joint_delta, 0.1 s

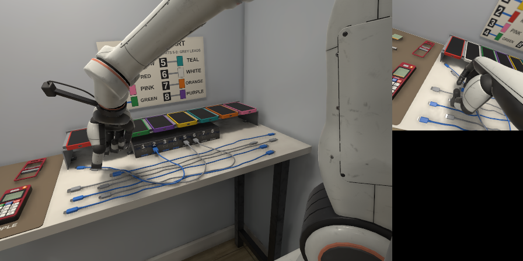R joints -36 0 116 -32 37 56, 531 328 57, -4 30 -95, 99 -14 -8, 3, tips 25 49 155, 25 85 157, 9 61 105, -14 57 94, -30 55 85. Torso joints 310. Base. Camera -71 268 343, 87 -34 -36, -39 -92 -7

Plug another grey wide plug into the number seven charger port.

R495534495569440443501t500500500i500499500m500500500r500500500l500500500 B500500500
